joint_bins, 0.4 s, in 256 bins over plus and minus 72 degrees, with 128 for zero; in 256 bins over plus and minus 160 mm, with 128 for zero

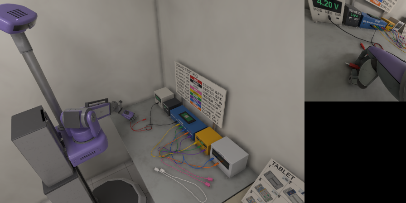R joints -50 60 52 -46 -62 131, 472 315 -4, 23 19 -96, 63 -78 0, 6, tips 17 30 104, 18 65 105, 6 36 87, -8 31 79, -18 32 70. Torso joints 697. Base. Camera 27 -977 1098, 38 73 -57, 84 -53 -12

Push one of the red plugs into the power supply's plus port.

128 128 128 128 128 128 0 128 132 128 128 124 128 128 128 128 128 128 128 128 128 128 128 128 128 128
